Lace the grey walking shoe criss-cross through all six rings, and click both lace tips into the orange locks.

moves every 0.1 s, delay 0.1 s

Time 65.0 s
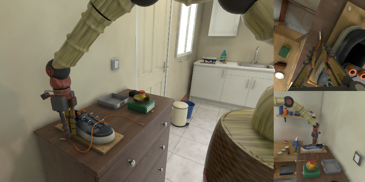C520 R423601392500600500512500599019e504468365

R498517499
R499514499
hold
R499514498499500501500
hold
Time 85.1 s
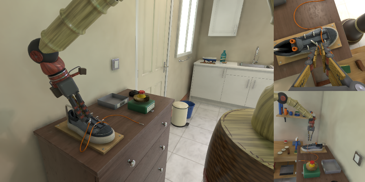C520 R442577391526594520561500421012e515461354

R506496511493550512500
R507497511495550513500
R506497510497550514500
R505497509500550514500
R505498507502550514500
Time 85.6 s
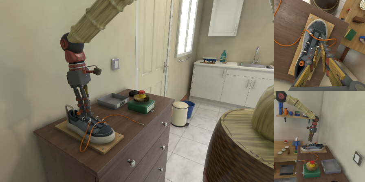C520 R444576397509599492480493402012e523456365

R506498506505549513500
R506498505507548512500
R504499503508545510500
R502501502509541508500
R501506501509537506500
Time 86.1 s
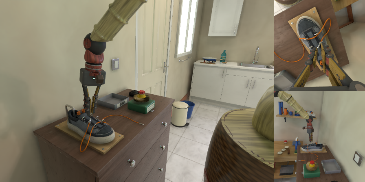C520 R446575400482598504415486449012e537447361

R501511500509534505500
R502513499507526503500
R501507499504514502500
hold
hold
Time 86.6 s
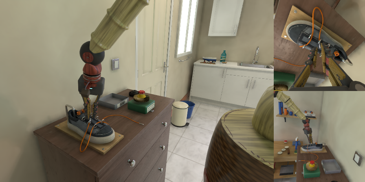C520 R446580400482595525402482494012e536449355

hold
hold
hold
hold
R501499499
R501498499
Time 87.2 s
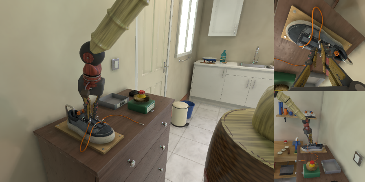C520 R446580400481595525402482495012e537449355

hold
R501498500
hold
R501499500
R499502499497500500500
R498507499493501500500
